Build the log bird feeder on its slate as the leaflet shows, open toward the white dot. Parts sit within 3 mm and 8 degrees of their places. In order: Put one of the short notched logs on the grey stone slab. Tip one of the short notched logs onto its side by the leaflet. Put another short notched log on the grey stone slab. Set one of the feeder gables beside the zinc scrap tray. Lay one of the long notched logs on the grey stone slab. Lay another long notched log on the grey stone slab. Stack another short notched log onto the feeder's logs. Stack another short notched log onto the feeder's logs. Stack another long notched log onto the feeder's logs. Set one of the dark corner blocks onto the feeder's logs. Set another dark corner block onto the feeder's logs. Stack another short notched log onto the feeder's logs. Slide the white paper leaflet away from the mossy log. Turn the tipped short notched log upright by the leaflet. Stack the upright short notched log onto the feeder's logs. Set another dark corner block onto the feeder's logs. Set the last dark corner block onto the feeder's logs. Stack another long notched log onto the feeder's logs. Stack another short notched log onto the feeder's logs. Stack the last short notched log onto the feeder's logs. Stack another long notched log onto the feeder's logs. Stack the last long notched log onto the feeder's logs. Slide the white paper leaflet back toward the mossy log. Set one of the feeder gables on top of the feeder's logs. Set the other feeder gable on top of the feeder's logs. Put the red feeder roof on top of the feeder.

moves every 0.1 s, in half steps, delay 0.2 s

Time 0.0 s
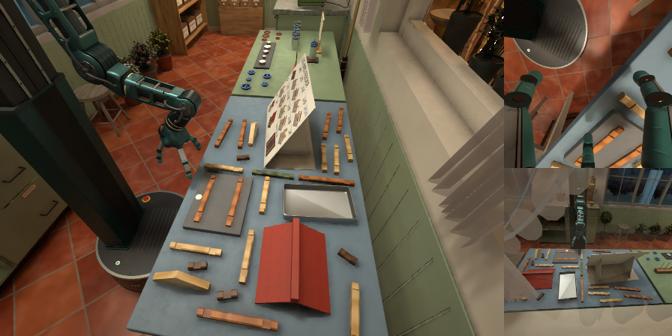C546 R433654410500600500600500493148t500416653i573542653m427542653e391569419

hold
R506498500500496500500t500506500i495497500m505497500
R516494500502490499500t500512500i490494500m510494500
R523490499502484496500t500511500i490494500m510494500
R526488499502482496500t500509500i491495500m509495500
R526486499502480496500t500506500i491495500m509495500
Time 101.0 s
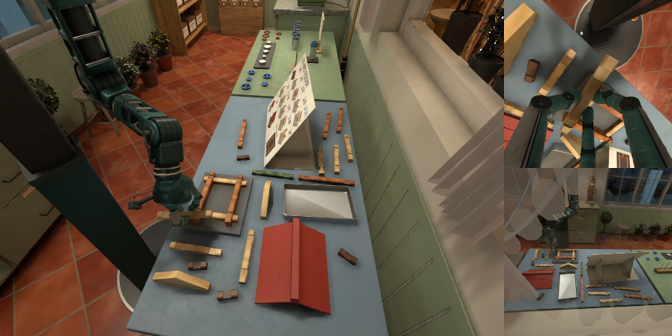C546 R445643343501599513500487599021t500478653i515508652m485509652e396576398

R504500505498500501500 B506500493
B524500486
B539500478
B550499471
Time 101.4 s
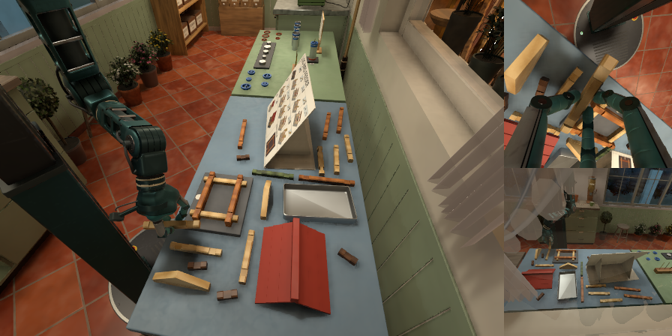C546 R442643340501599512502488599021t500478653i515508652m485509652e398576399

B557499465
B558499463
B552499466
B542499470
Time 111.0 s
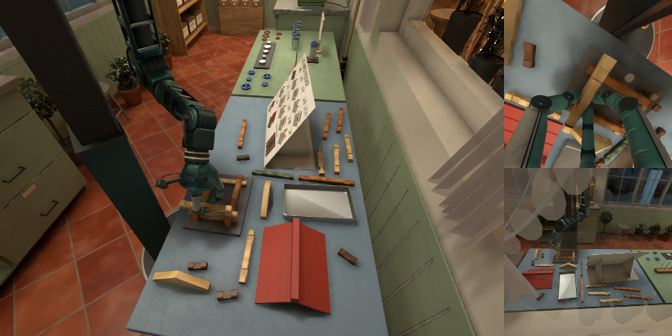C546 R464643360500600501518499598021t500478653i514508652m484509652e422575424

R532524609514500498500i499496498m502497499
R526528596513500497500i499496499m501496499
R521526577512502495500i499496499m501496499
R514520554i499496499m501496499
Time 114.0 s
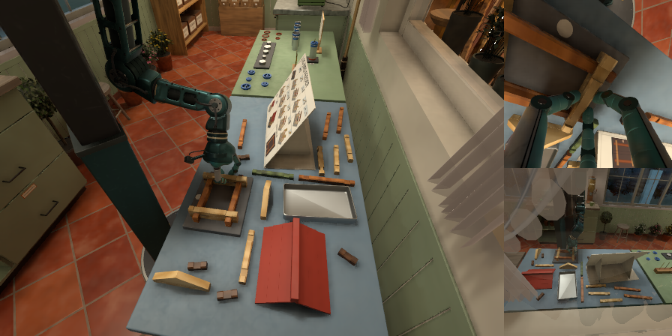C546 R472653390505599512521488597021t500478653i514508652m484509652e412574416

R500504503i499496499m501496499
R501506504498500501500i499496499m501496499
R503504503i499496499m501496499
Ri498496499m501496499
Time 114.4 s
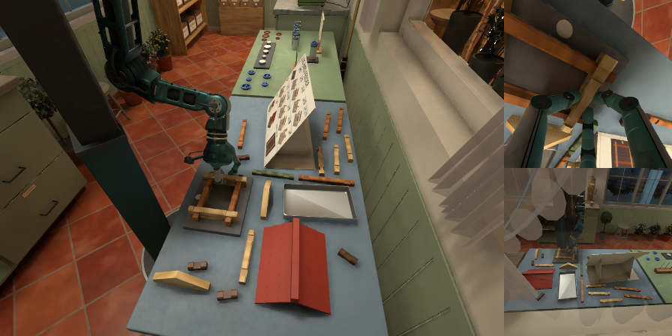C546 R472654391504599511520488597021t500478653i514508652m484509652e412574415

Ri498496499m501496499
Ri498496499m501496499
Rt500505498i499497499m501497499
Rt500502500i500499500m500499500
Rt500499500i501500500m499500500
Rt500499500i501501500m499501500
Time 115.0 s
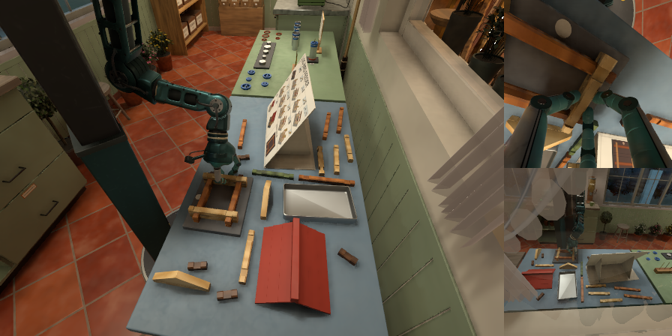C546 R472654391504599511521488597021t500478653i514508652m484509652e412574415

Rt500498499i502501500m498501500
Ri503501500m497502500
Rt500499500
Rt500499500
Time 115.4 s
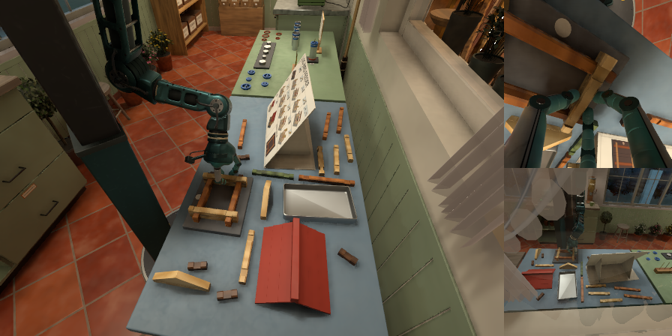C546 R472654391504599511521488597025t500475653i515509652m483510652e412574415

R500498500t500498500i505503500m497502500
R500482500t500494500i509505500m493504501
R500464503503500503500t500496500
R504456515508508512500
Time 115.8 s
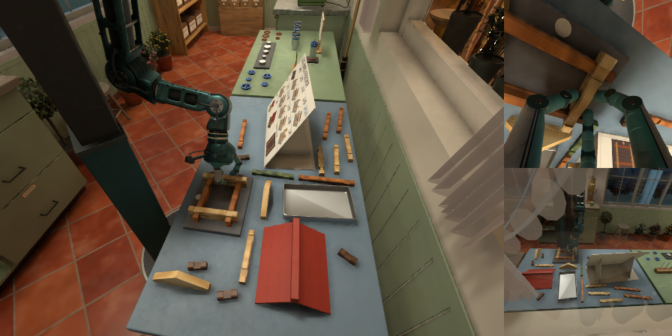C546 R472652391504599511521488597035t500472653i521512652m478512652e412574415

R514458532511518519500m498501500
R523470561517536517500i501501500
R529484583516552510500
R525500591516560500500
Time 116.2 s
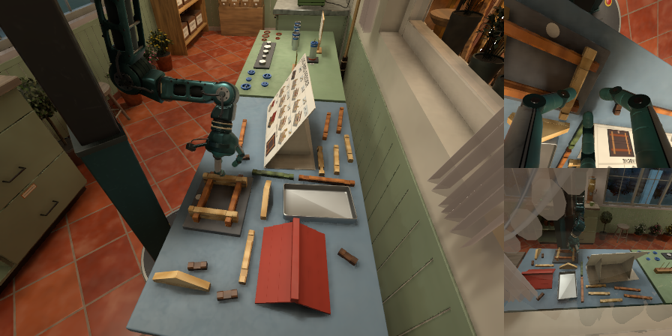C546 R474644398497598519535484592043t500470653i526515652m474515653e418575412

R521512590512564490500
R514520585512564487500
R512522582512564490500
R515524582512564498500
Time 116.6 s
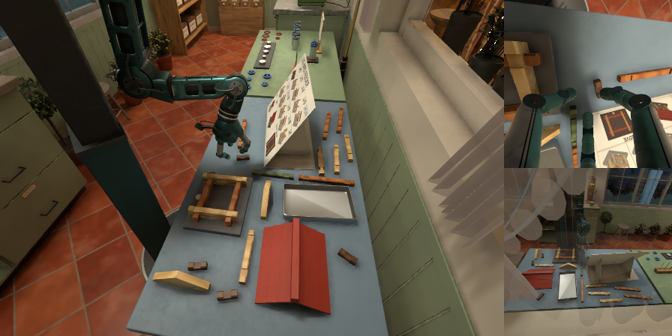C546 R479646417512596525570474567044t500470653i526515652m474515652e420576409

R516526584508564506500
R516524584502560514500
R516520586495558522500
R517516594486554527500
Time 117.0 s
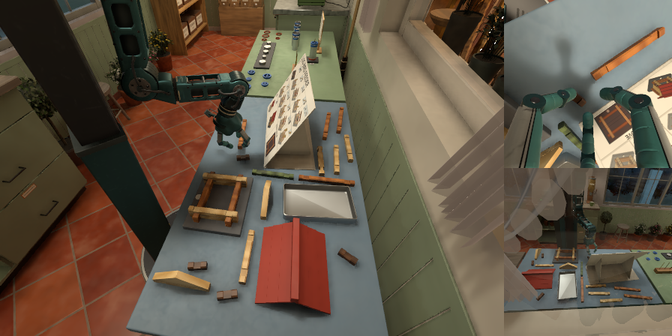C546 R483651434520596521592474529044t500470653i526515652m474515652e426576407

R518514598482550531500
R516508596482538528500
R514504588487526522500
R508502564492514512500
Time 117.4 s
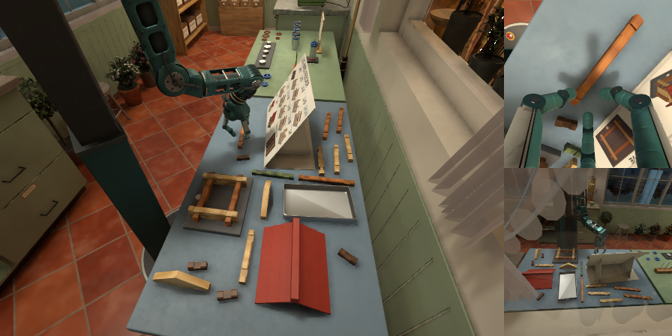C546 R486654453506600504600494497044t500470653i526515652m474515652e446576417

R504500539
R501498517501502502500
hold
R500500500
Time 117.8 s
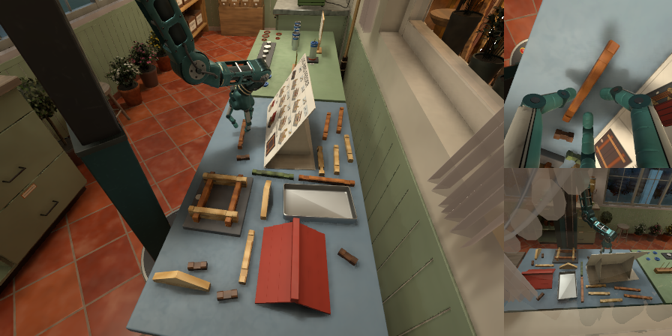C546 R487654463500600500600500490044t500470653i526515652m474515652e454574424

hold
hold
hold
hold
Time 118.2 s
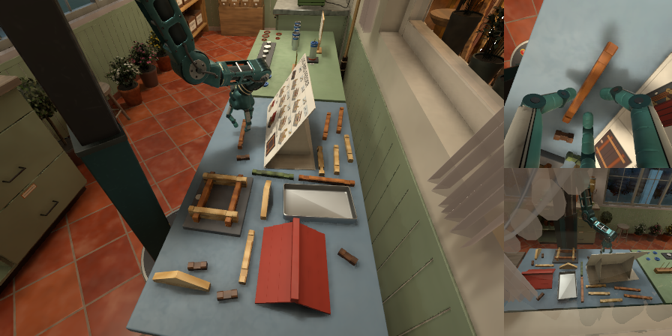C546 R487654463500600500600500490044t500470653i526515652m474515652e454574424

R500518500t500501500i499499500m501499500
R501536502t500505498i495497498m506497498
R504540502t500502500i499499500m502499500
R503536500t500502500i498499500m502499500
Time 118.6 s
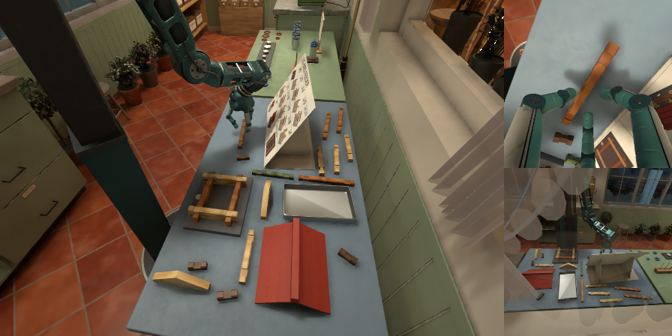C546 R487658463500600500600500490040t500472652i525514652m476514652e455573425

R500526500t500503499i496498499m503498499
R499518498t500503500i497498500m503498500
R500508500500500500500t500503501i497498501m503498501
R500502500t500502501m502499501
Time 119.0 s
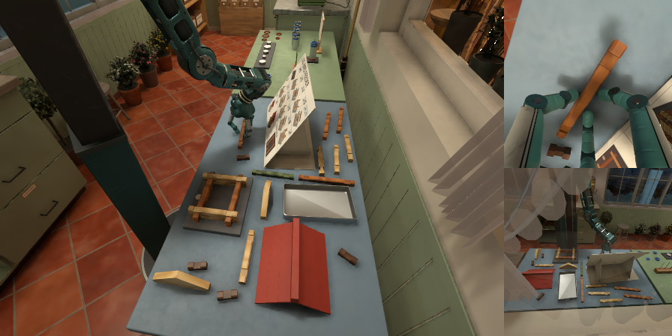C546 R487664463500600500600500490032t500475651i521512651m479512651e458572427

Rt500504500i497498500m503498500
Rt500505500i496498500m504497500
Rt500505500i496498500m504498500
Rt500499500i496498500m499500500
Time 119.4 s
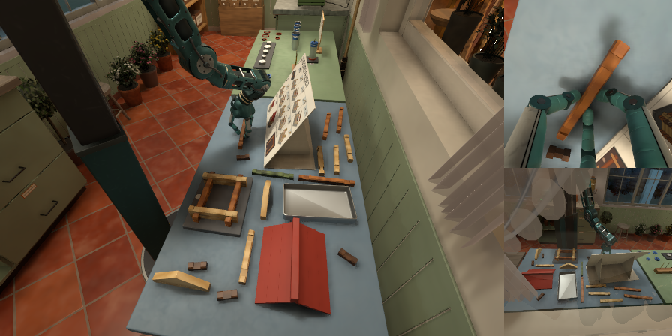C546 R487664463500600500600500490027t500478653i519511652m482511652e459572428

Ri495497500
Ri495497499
R500498500t500504499i498499499m502499499
R500484500t500508497i496497497m507496497
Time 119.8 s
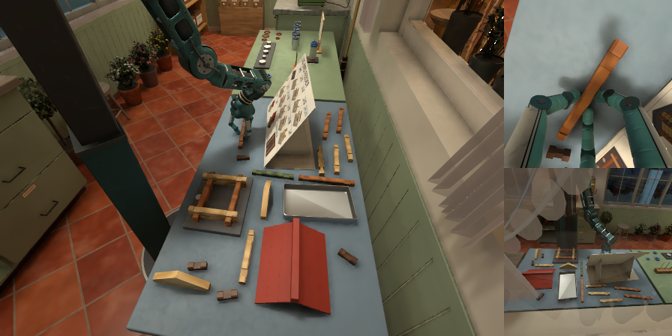C546 R487664463500600500600500490025t500476653i515509653m481511653e459572428

R500468497500502500500
R500456487497510500500m505497498
R497452471497520500500t500506498m503498499
R494460447496542498500m502498499
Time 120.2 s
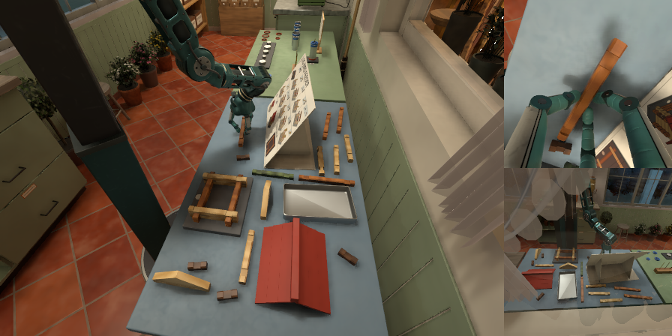C546 R487658462500600500599500487021t500478653i514508652m484509651e455573425

R493470424492562496500
R493478417489576496500i498497499m502498499
R494482419489580496500i498497499m502498499
R493486424490582495500i498497499m502497499
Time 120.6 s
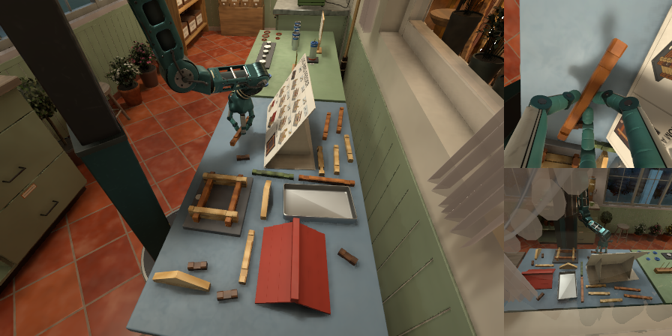C546 R486651448501600494586496449021t500478653i514508652m484509651e443577414

R494488429490582495500i498497499m502497500
R496488433492582496500i498496498m502497499
R496488433493580498500i498496499m502497499
R495490436493580498500i498496499m502497499
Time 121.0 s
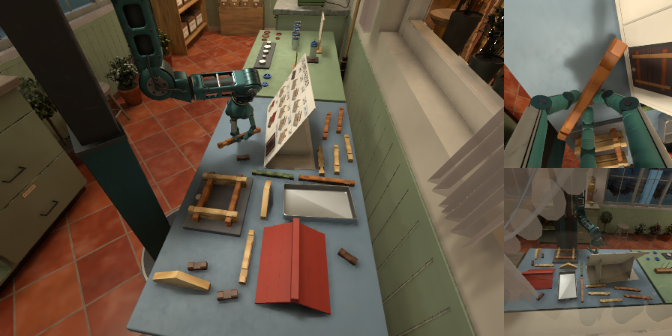C546 R485648432498599489542491410021t500478653i514508652m484509652e430577409

R497490437493582498500i499496499m501497499
R495488439494582500500i499496499m501497499
R495488439496582501500i499496499m501497499
R495488439497582500500i499496499m501497499
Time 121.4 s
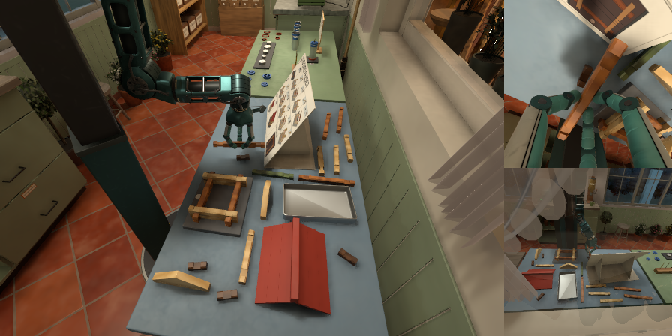C546 R484645419491599489484487402021t500478653i514508652m484509652e421576411

R497488437497580500500i499496499m501497499
R495490436497580500500i499496499m501497499
R493492433497582500500i499496499m501496499
R493492427499582498500i499496499m501496499
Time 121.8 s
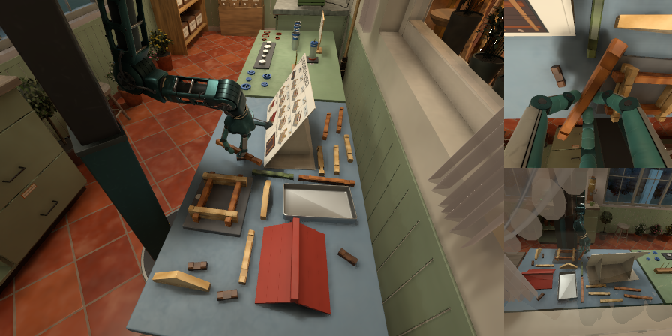C546 R482643406485599495432486428021t500478653i514508652m484509652e417575416

R492492423499580498500i499496499m501496499
R491498413494580500500i499496499m501496499
R491506406490578498500i499496499m501496499
R492516407490564498500i499496499m501496499
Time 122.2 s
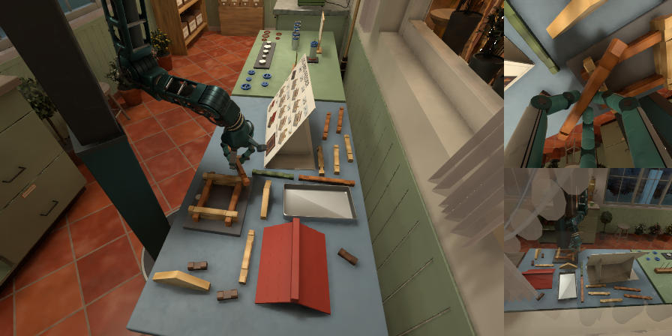C546 R481642390486599504403487480021t500478653i514508652m484509652e419575422

R493522414489548499500i499496499m501496499
R497524434490528501500i499496499m501496499
R499520459i499496499m501496499
R499512480i499496499m501496499
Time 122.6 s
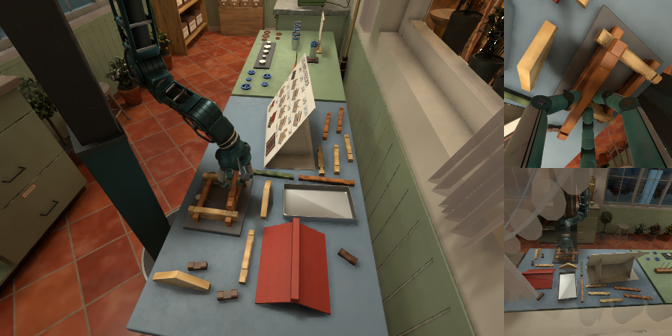C546 R479646373489599503402488518021t500478653i514508652m484509652e424576422

R499506493497500500500i499496499m501496499
Ri499496499m501496499
Ri499496499m500496499
Ri499496498m500496499
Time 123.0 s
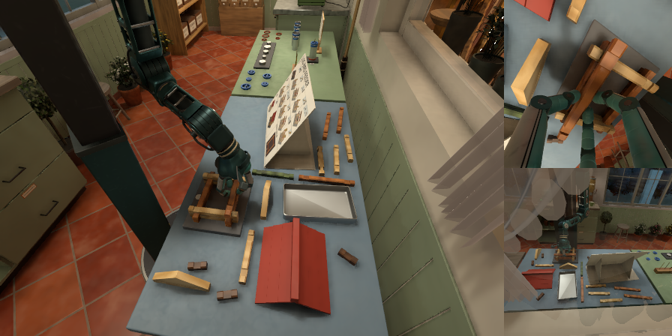C546 R479647370489599502402489519021t500478653i514508652m484509652e426576421

Ri499496498m500496499
Ri499496499m501496499
Ri499496499m501496499
Ri499496499m501496499
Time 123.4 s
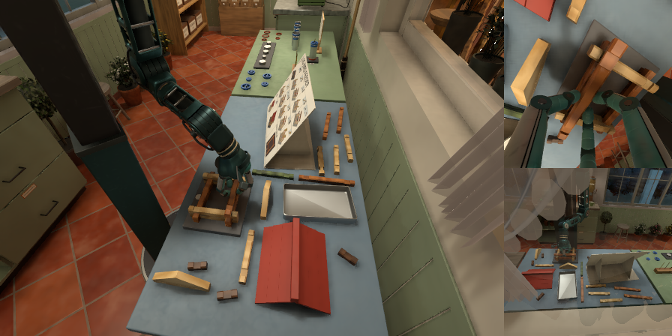C546 R479647370489599502402489519021t500478653i514508652m484509652e426576421

Ri499496499m501496499
Ri499496499m500496499
R500506500504502502500i499496499m500496499
R498512501507506502500i499496499m500496499
R498514501i499496499m500496499
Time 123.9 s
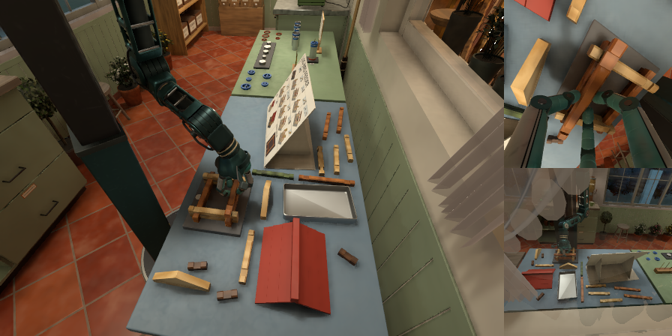C546 R479648370488599503403488519021t500478653i514508652m484509652e426576420

R500510500i499496499m500496499
R500506500i499496498m500496499
R500504500i499496498m500496499
R499502498i499496499m500496499
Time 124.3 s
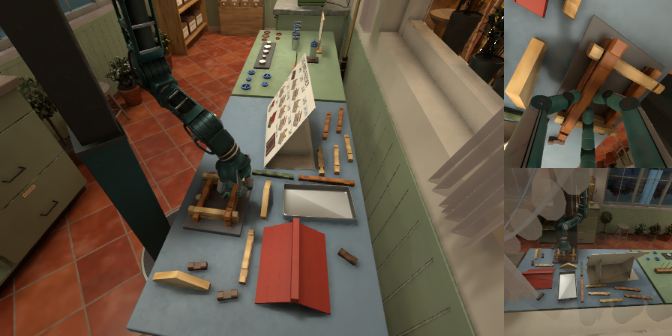C546 R479650370488599505403487521021t500478653i514508652m484509652e427576419

R500502497i499496499m500496499
R503502500500498500500i499497499m501496499
R504500505i499496499m500496499
R503500503500502500500i499496499m500496499
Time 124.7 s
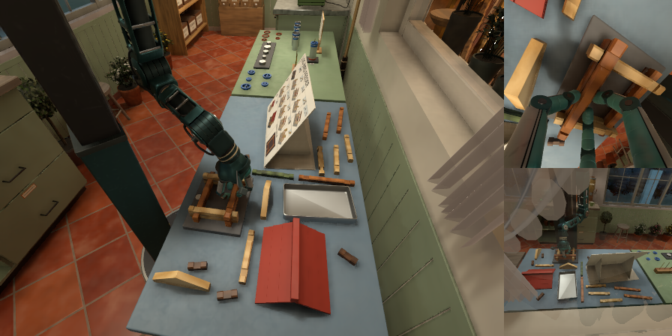C546 R479651370488599505403487520021t500478653i514508652m484509651e427576419

R502500499500504500500i499496499m500496499
R500502497i499496499m500496499
R499504498500498500500t500507497i499496499m500496499
R498504501i499496499m500496499
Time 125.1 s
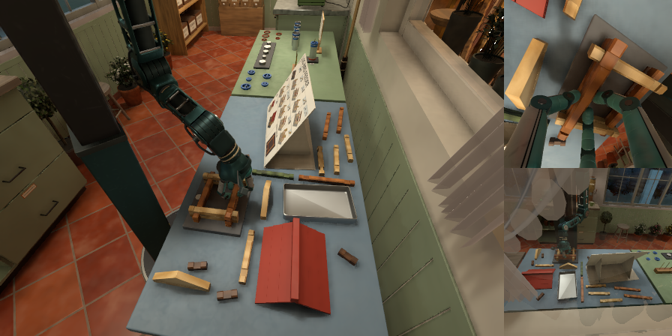C546 R480651370488599505403487521022t500478653i514508652m484509651e427576419

R497504500i499496499m500496499
Ri499496499m501496499
R498502501i499496499m501496499
Ri499496500m501496500
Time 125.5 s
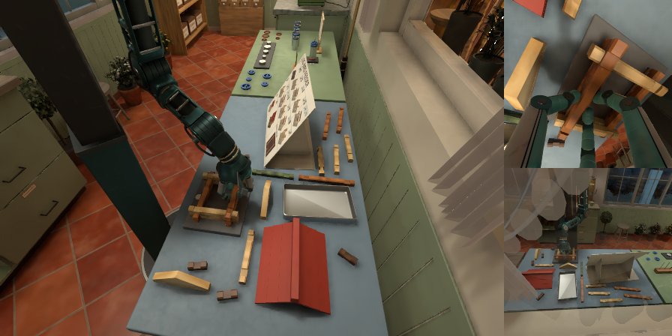C546 R479651370488599505403487520021t500478653i514508652m484509651e427576419

Ri499496499m501496500
Ri498496499m501496500
Ri498496499m501496499
Ri499496499m501496499
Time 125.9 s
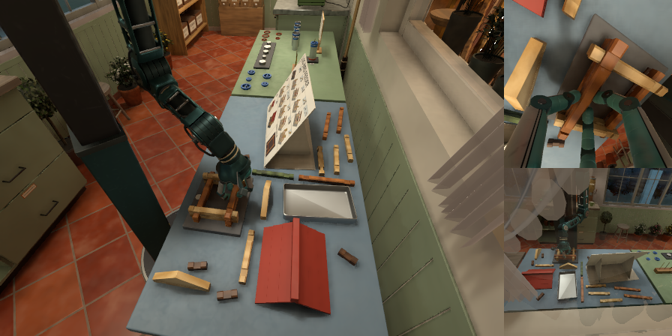C546 R479651370488599505403487520021t500478652i514508652m484509652e427576419

Ri499496499m501496499
Ri499496499m501496499
Ri498496499m501496499
Ri498496499m501496499
Ri498496499m501496499
Rt500506498i499496499m501496499
Ri499496499m501496499
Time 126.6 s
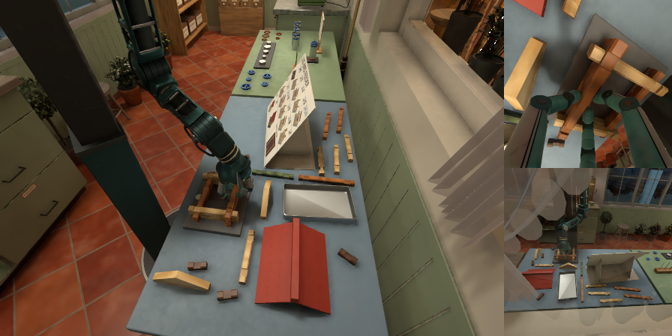C546 R479651370488599505403487520021t500478653i514508652m484509652e427576419

Ri498496498m501496499
R500500500i498496499m501496499
R502500499t500505498i499497499m500497499
Rt500502500i500499500m500499500
Rt500499500i501500500m499500500
Rt500499500i501501500
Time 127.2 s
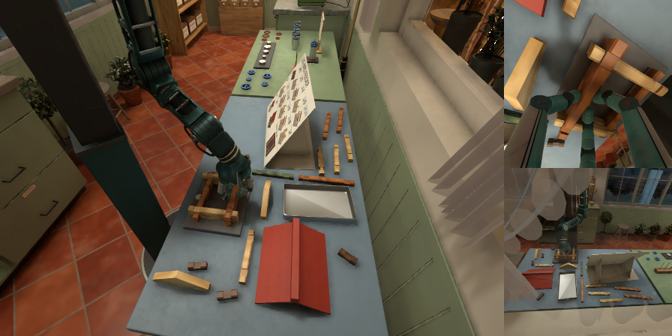C546 R479651370488599505403487520022t500478653i514508652m484509652e427576419

Rt500498499i502501500m498501500
Ri503501500m497502500
Rt500498500
Rt500499500
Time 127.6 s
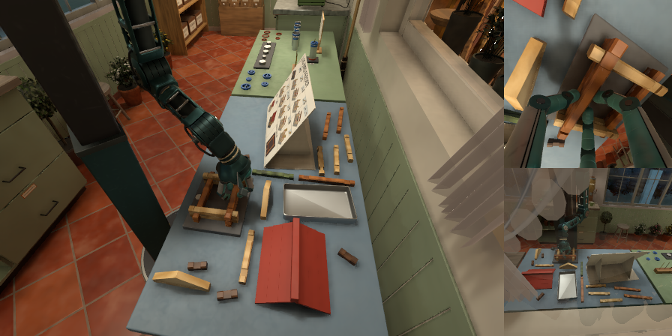C546 R479652370488599505403487520025t500475653i516509652m483510652e427576419

R500496500t500499500i505503500m497502500
R500482500t500494500i509505500m493504500
R501466504500498500500t500488500i513508500m488507500
R504462520500484500500t500484500i515509500m485508500
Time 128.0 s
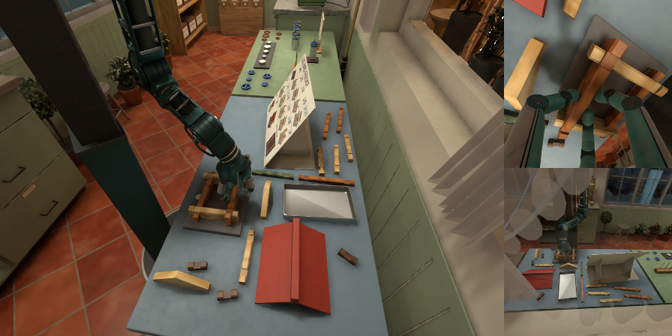C546 R479651370488599505403487520032t500474652i519511652m479512652e427576419

R508464540500470500500t500485500i515509500m485509500
R513476562500450500500t500491500m490506500
R515488576499432498500
R513498581497422500500
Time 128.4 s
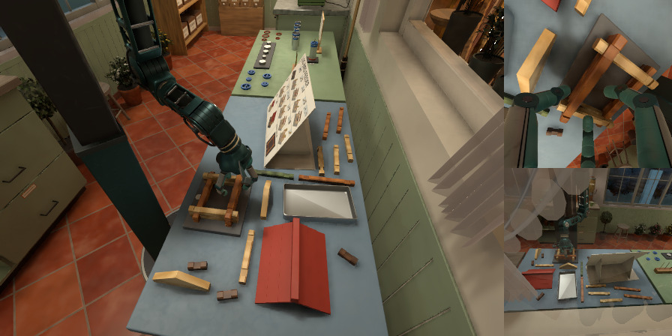C546 R481643376488599503401487506069t500456653i536521652m463521652e423575421

R514500578496418498500
R512504573496416498500
R511506569497416497500
R509508569499416498500
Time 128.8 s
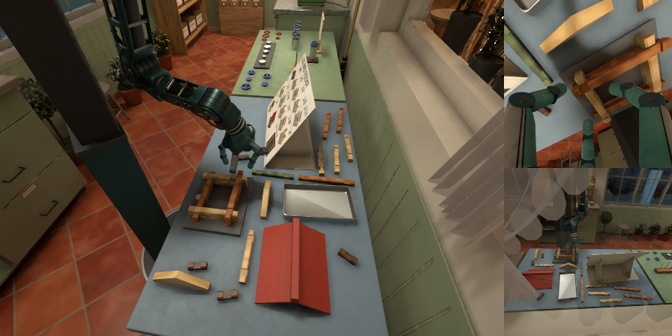C546 R484642392489599492413487452075t500454653i540523652m460523652e417575419

R507512570502416499500
R505518574507416499500
R505524580512418498500
R503532584517428501500
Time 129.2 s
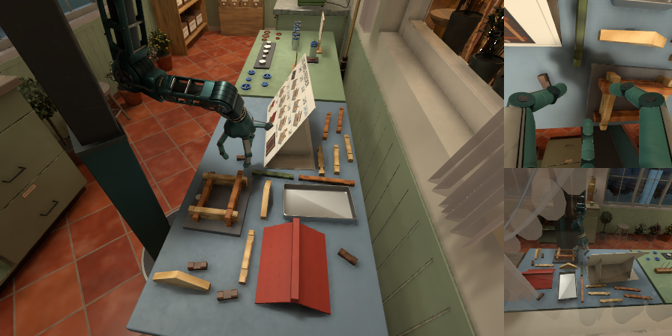C546 R485644406497599487457487411076t500454653i540523652m460523652e417575414

R502536585520442504500
R501532570517462504500
R502524548511482501500
R502514527506494500500
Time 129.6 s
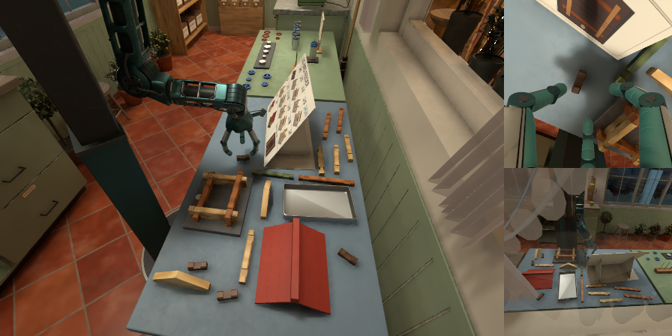C546 R486651424500600496504496400076t500454653i540523652m460523652e423576410

R502504512503498500500
hold
R500500500
hold
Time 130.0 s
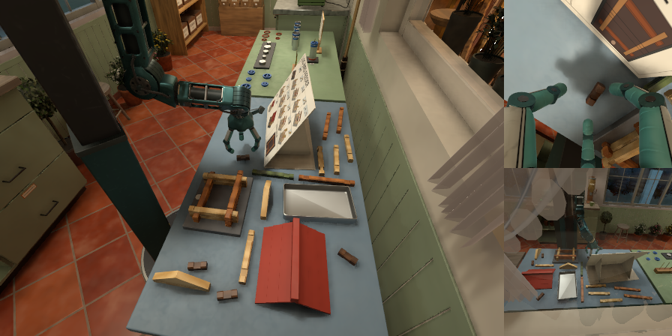C546 R486653429500600500509500400076t500454653i540523652m460523652e425576410

hold
hold
R499518498t500501500i499499500m501499500
R497536500500502500500t500505499i494496499m506496499
R498542501t500502500i498499500m502499500
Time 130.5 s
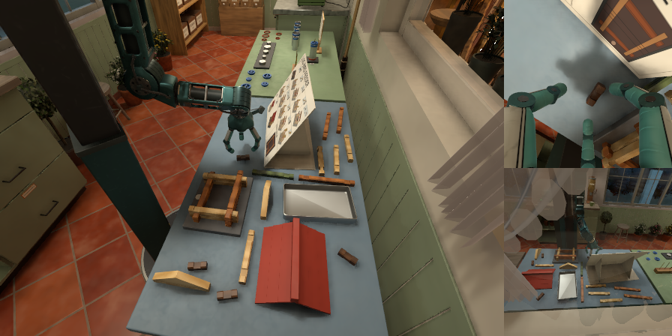C546 R486654429500600500509500400076t500454653i540523652m460523652e425576410

R501538502t500504500i496498500m504498500
R502528499t500508499i491495499m509495499
R500516500t500504500i496498500m504498500
R500506500t500507500i494496500m506496500
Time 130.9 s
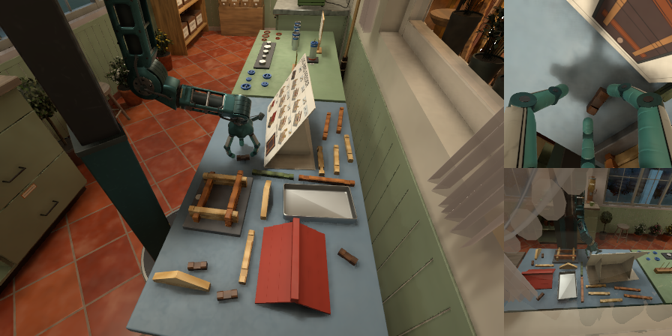C546 R486662429500600500508500400066t500458652i536521652m464521652e428577410

Rt500500501i499500500m501500500
Rt500505499i493496498m507496498
Rt500508497i487492496m513492496
Rt500511496i483490494m516490494
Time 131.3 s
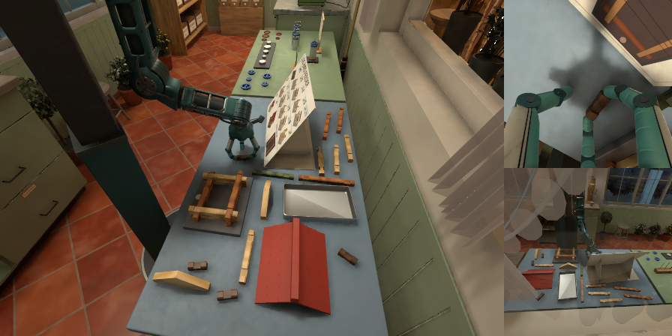C546 R486663429500600500508500400057t500464652i532518652m468518652e428577410

Ri484491495m516491495
Rt500503499
hold
hold
